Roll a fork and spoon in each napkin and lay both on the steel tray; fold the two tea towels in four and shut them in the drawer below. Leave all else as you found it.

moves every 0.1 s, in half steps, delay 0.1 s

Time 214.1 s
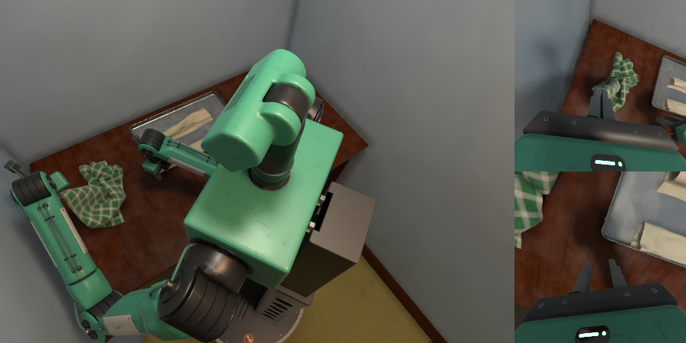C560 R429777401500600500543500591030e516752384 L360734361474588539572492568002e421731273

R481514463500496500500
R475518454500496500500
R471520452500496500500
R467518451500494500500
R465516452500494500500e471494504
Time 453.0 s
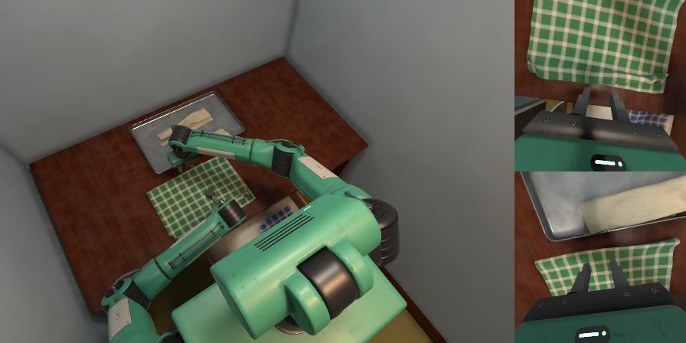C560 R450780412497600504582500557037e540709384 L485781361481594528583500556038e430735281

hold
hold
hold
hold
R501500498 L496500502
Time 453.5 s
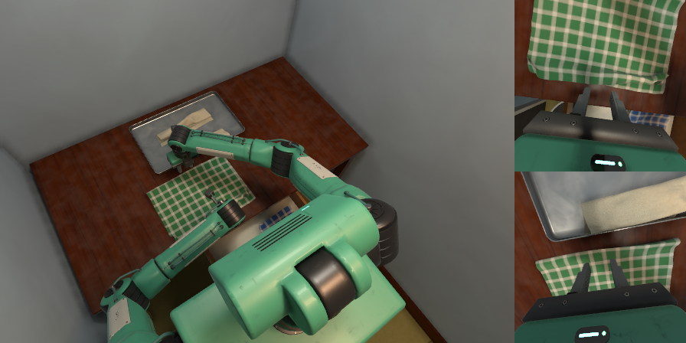C560 R450780412497600504582500557037e540709384 L484780361481594528583500556038e430735281

R501502498500500500497 L492500509498500499497
R503506499498500499500 L487502515497500498500
R502508501 L484504520495500497500
R503510502498500499500 L484506520
R503510499498500499497 L485508519497500498496
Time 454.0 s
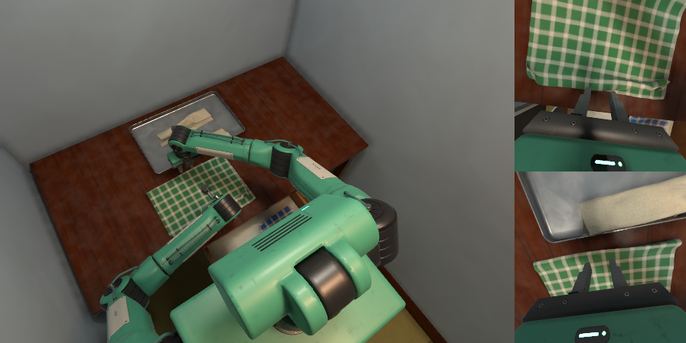C560 R450782413497600503582500557034e540710383 L481781365482595526582500557035e429734282

R503510499 L486510517495500497500
R503512499499500497500 L486510517
R503512499 L487512515497500498500
R503512499498500499500 L488512514497500498500
R503514499498500499500 L489514512495500497500
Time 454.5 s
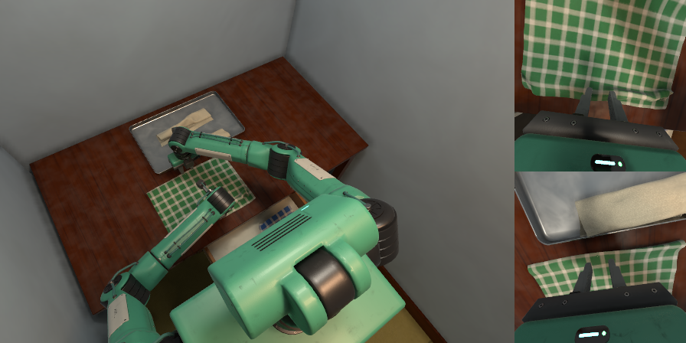C560 R451786413499600502582500557031e538710382 L477785370484596522582500557031e430733284

R503516499498500499497 L490516510
R503516499498500499497 L490520510497500498500
R501516498 L492522509497500498500
R501518498 L492524509497500498500
R503518499 L493524507497500498500
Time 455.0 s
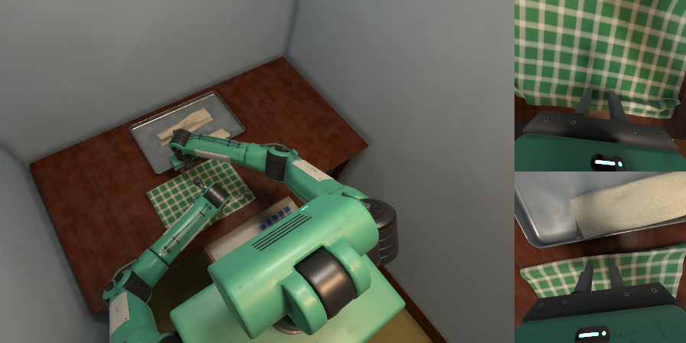C560 R451791413500600500582500557028e535712380 L475791374487597518582500557031e431732286

R503514499 L497520505e503496509
R501510498500500500500 L498512503
L500506500
R501500496 L501502498
hold
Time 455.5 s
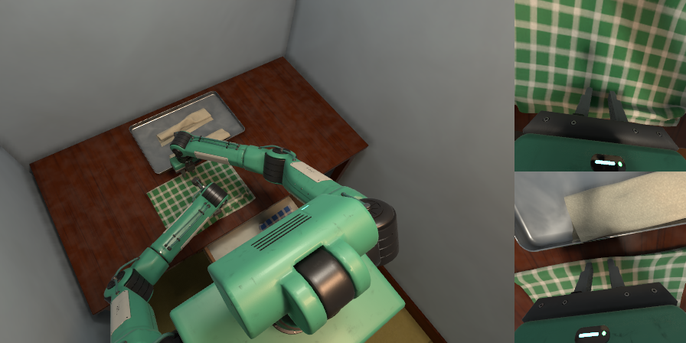C560 R451794414500600500582500557028e534712379 L474794375488598517582500557031e432732287

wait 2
R501500498 L499500497
R501502498 L499502497
R499504497 L498504499
R499504497 L500504500
R502504497 L500504500
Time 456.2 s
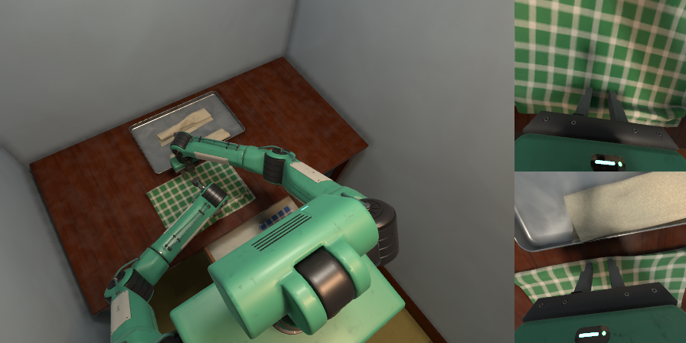C560 R451795413500600500582500557028e534712379 L474795375488598517582500557031e432732287

R504504498 L501504498498500499497
R501506498 L499506497
R501506498 L498504499
hold
R501506498500500500496 L498504499500500500496
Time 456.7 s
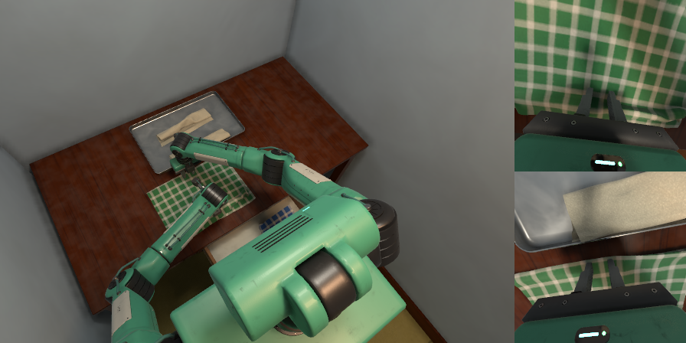C560 R451796413500600500582500557028e533713378 L474795375488598517582500557029e432732287

hold
R501504498500500500496
hold
R503504499500500500495 L499506497500498500495
L499504497
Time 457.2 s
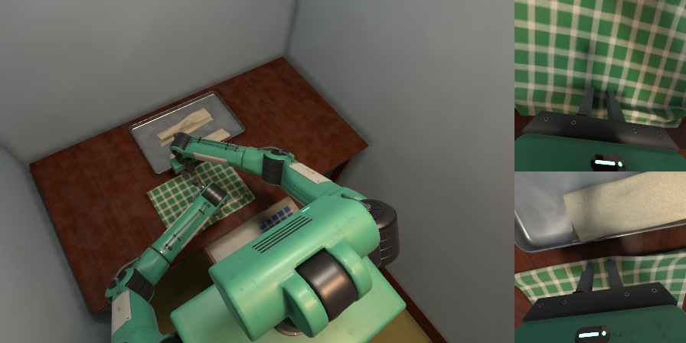C560 R451796413500600500582500557025e533713378 L474795375488598517582500557021e432732287

hold
hold
R502504497500500500495 L499504497500500500495
hold
R501504498500500500494 L499504497500500500495
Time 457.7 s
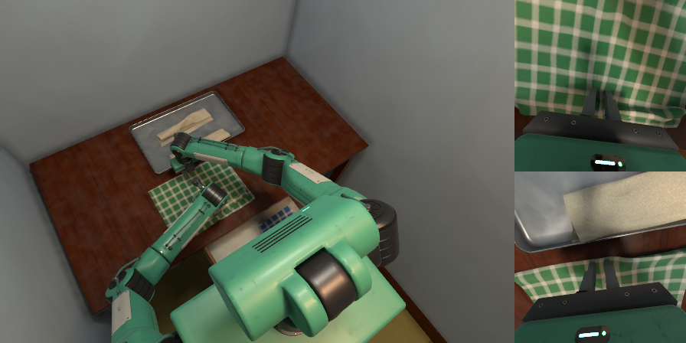C560 R451796413500600500582500557017e533713378 L474795375488598517582500557017e432732287

hold
R502504497500500500497 L499506497500500500496
hold
R501504498500500500497 L499504497500500500497
hold
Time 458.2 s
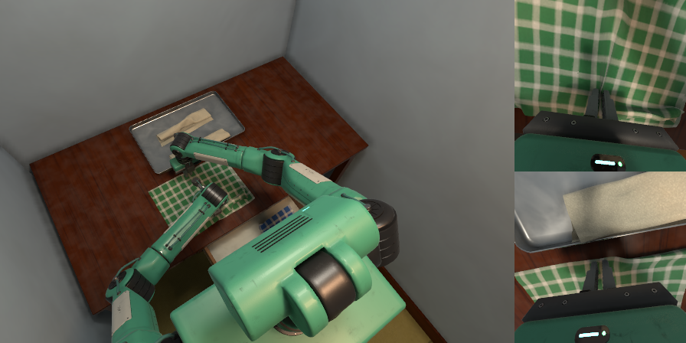C560 R451796413500600500582500557003e533713378 L474795375488598517582500557003e432732287

hold
hold
L499506497
hold
R502504497500500500495
L499504497
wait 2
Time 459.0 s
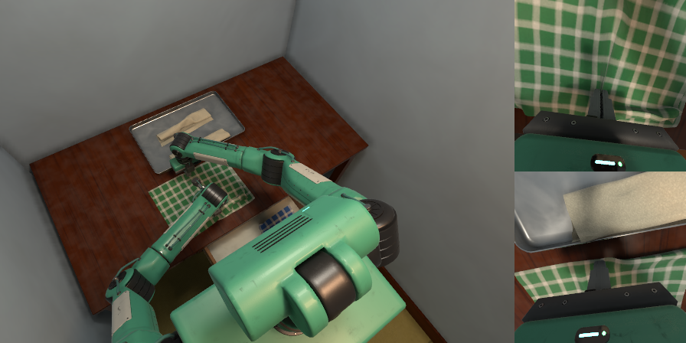C560 R451796413500600500582500557000e533713378 L474795375488598517582500557003e432732287

hold
hold
hold
L499506497
hold
hold
R503506499 L499504497
hold
hold
R503504499
L498506499
hold
L499504497
hold
hold
hold
L499506497
hold
hold
L499504497
hold
hold
L499506497
hold
hold
L499504497
hold
hold
L499506497
hold
hold
L499504497
hold
hold
L499506497
hold
hold
L499504497
hold
hold
L499506497
hold
hold
L499504497
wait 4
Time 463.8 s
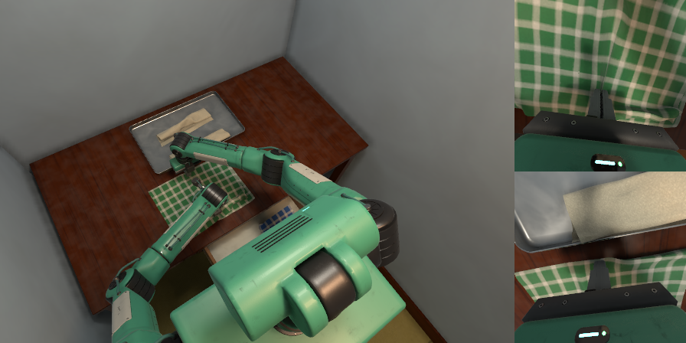C560 R451796413500600500582500557000e533713378 L474795375488598517582500557003e432732287

L498502499
L497496498502500501500
L497490498
L498484499503500502500
L499480502503500502500
R504506498 L499480502503500502500
L497480501503500502500
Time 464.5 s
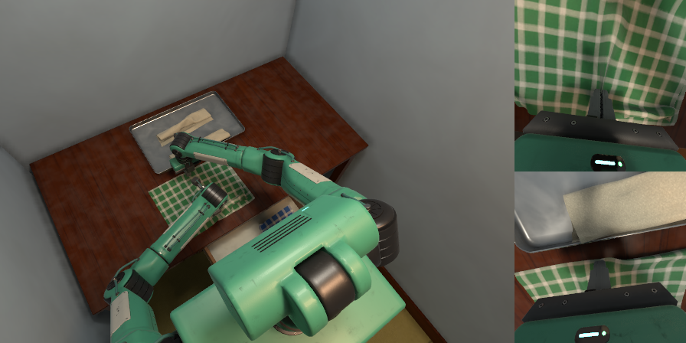C560 R451796413500600500582500557000e533713378 L473792375487597519582500557003e431732287

L497482501503500502500
L499484502503500502500
L498484503505500503500
L495482507507500505500
L493480510508500506500
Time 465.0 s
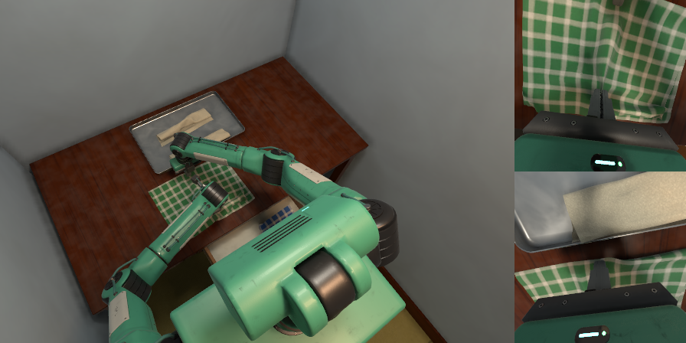C560 R451796413500600500582500557000e533713378 L473788376485596522582500557003e430731287

L492482512510500507500
L490486510510500507500
L490490510510500507500
L492494512508500506500
L492500512508500506500
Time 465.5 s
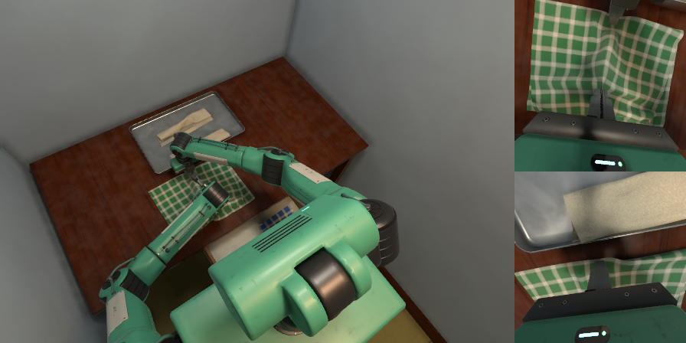C560 R451796413500600500582500557000e533713378 L471785379479593530582500557003e429731287

L492504512508500506500
L492510509508500506500
L493514510508500506500
L495514507507500505500e501498503
L497510505505500503500
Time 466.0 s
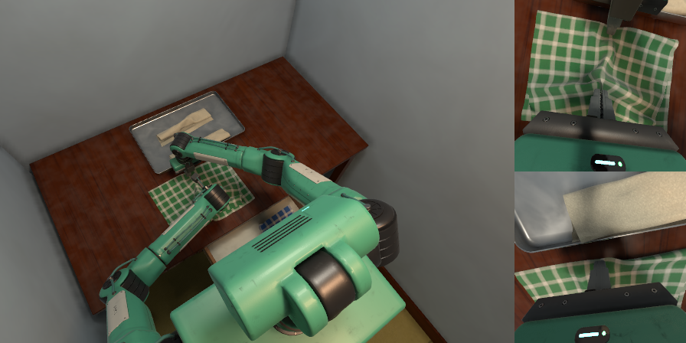C560 R451796413500600500582500557000e533713378 L468787382475590536582500557003e429731287

hold
L500500500502500501500
hold
L501500498
hold
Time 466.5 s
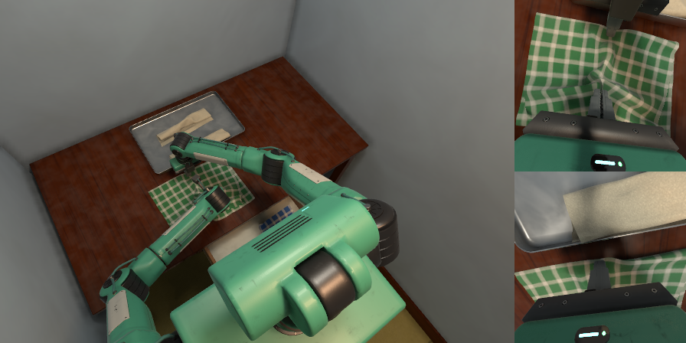C560 R451796413500600500582500557000e533713378 L468788383473588539582500557003e429731287

hold
hold
L498500499
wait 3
L500500500
L500504500
L502508501
L502510501503500499500
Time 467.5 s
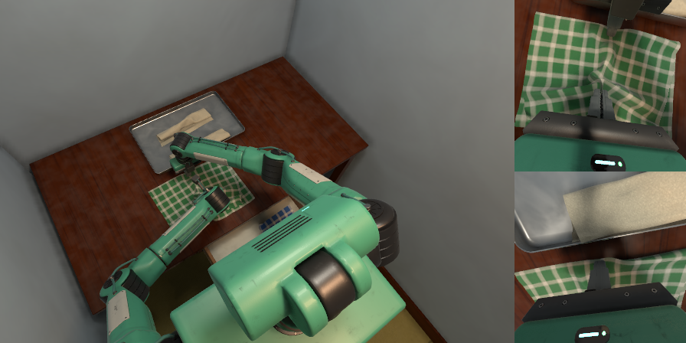C560 R451796413500600500582500557000e533713378 L468789383473588539582500557003e429731287

L502512501
L500512500502500501500
L502510501
L502506501
L501502498
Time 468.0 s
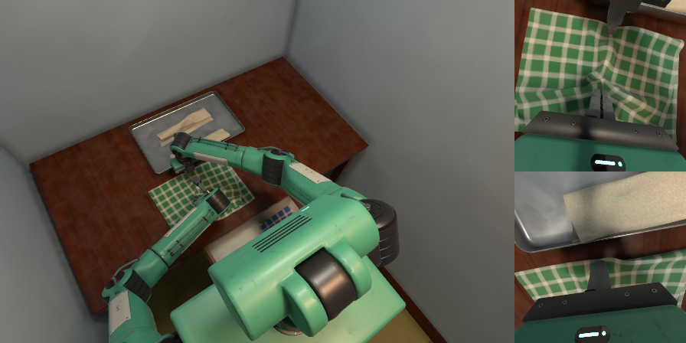C560 R451796413500600500582500557000e533713378 L468792384473588540582500557003e431732287

hold
hold
hold
L500498500500498500507
hold
hold
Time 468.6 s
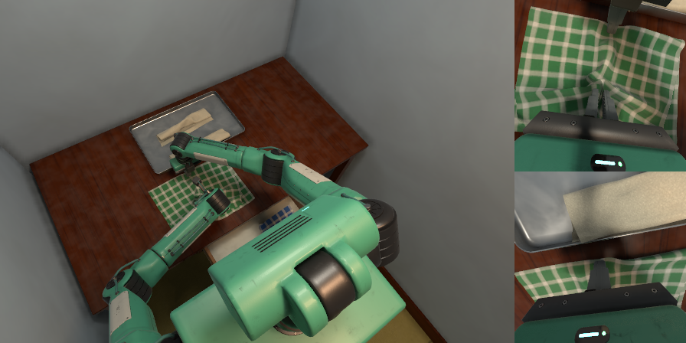C560 R451796413500600500582500557000e533713378 L468792384473588539582500557009e431732287

hold
L501500498500502500509
hold
hold
hold
R503504499 L499490497
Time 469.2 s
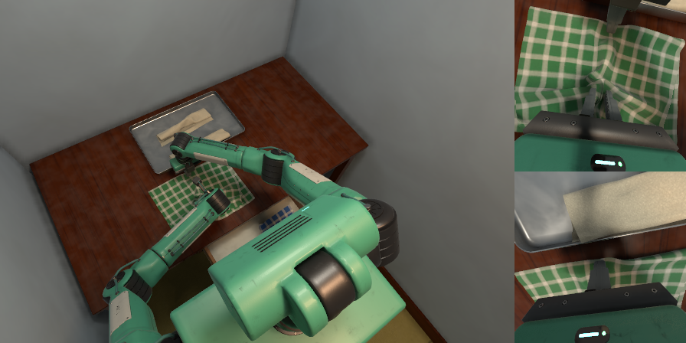C560 R451796413500600500582500557000e533713378 L468792384473588540582500557018e431732287

R503502499 L499482497
R504498498 L501474498498498499503
R504494498 L502470497497498498500
R504492498 L503472495495500497500
R501490498500500500510 L503476492495500497503e490490508
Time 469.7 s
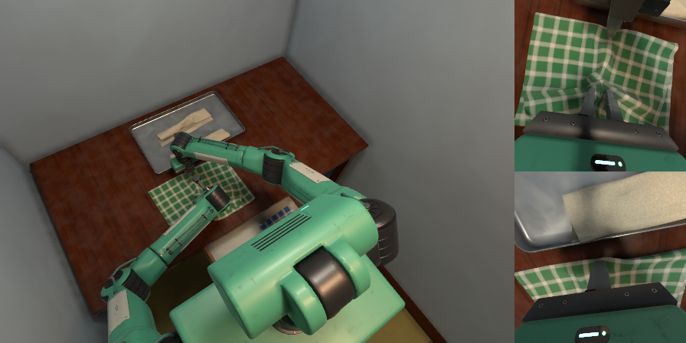C560 R451795414500600500582500557000e534713378 L468787383474589538582500557021e430731287

R502488497500500500507 L504482491497500498500
R501488496500500500505 L506490487497500498503
R502490497 L510496482495500497500
R501490496502500501508 L516494477493500495503
R502488497 L519494472493500495500
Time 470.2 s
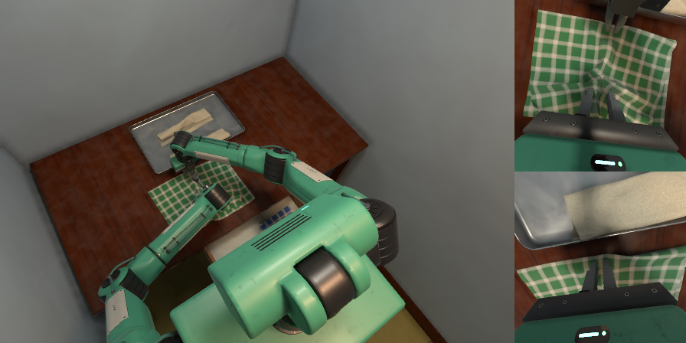C560 R452793413500600500582500557016e535712379 L470784380476591534582500557030e428730287

R503490495500500500506 L520496470495500497500
L519498472495500497500
R501496496500500500506 L518500474495500497505
L516504477495500497500
R502498497501500498505 L515506479497500498503
